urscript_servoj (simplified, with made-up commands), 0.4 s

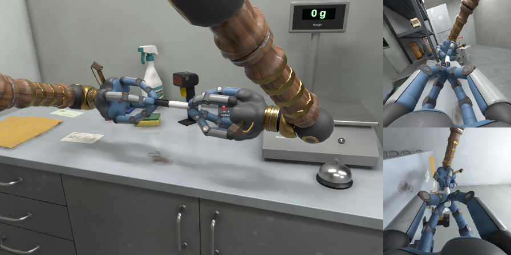R joints -17 71 133 46 -38 -112 -91, 775 16 178, 0 100 2, 73 -1 69, 11, tips 0 -14 178, 15 1 178, -1 16 178, -15 -1 178. L joints 24 44 -27 31 109 -100 10, 776 155 176, 0 -100 5, -89 2 46, 1, tips 0 10 177, 11 0 177, 0 -11 177, -12 0 176. Torso joints 529. Camera 82 -337 430, 82 44 -36, 46 -89 -3
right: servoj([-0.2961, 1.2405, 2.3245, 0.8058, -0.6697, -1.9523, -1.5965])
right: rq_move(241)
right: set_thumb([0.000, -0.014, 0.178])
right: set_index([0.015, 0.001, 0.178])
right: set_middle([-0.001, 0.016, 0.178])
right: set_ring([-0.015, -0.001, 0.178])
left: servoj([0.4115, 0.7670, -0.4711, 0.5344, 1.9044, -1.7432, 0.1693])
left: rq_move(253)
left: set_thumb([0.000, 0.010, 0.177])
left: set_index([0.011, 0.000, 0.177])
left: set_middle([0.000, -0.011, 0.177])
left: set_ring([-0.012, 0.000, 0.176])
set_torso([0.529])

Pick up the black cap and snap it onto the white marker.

right: servoj([-0.3091, 1.2400, 2.3215, 0.8003, -0.6636, -1.9463, -1.6214])
right: rq_move(255)
right: set_thumb([0.002, 0.007, 0.164])
right: set_index([-0.016, 0.000, 0.156])
right: set_middle([0.000, -0.015, 0.156])
right: set_ring([0.016, 0.000, 0.156])
left: servoj([0.3995, 0.7624, -0.4704, 0.5371, 1.9070, -1.7380, 0.3074])
left: rq_move(255)
left: set_thumb([0.000, 0.007, 0.176])
left: set_index([0.005, 0.000, 0.173])
left: set_middle([0.000, -0.004, 0.173])
left: set_ring([-0.007, 0.000, 0.174])
